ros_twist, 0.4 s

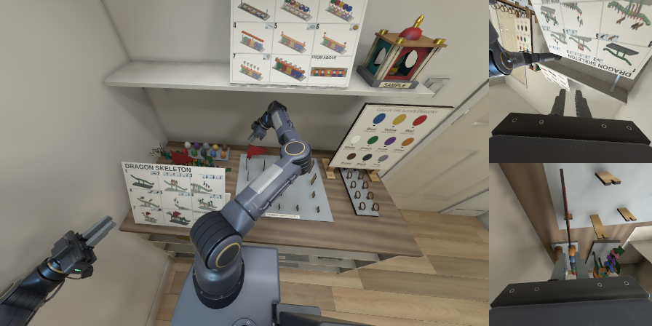R -4 -756 160, 53 0 -85, 1 100 0, 16. L 398 -231 271, -56 -82 14, 82 -57 -8, 18. Base. Head -86 49. Camera -24 -80 760, 5 -65 -76, -100 -7 0

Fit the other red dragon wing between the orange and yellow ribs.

right_twist: {linear: {x: 0.001, y: 0.000, z: -0.010}, angular: {x: 0.00, y: 0.01, z: 0.01}}
right_gripper: {position: 0.016}
left_twist: {linear: {x: 0.000, y: 0.000, z: 0.000}, angular: {x: 0.00, y: 0.00, z: 0.00}}
left_gripper: {position: 0.018}
cmd_vel: {linear: {x: 0.000, y: 0.000}, angular: {z: 0.000}}
head: {pan: 0.00, tilt: 0.00}
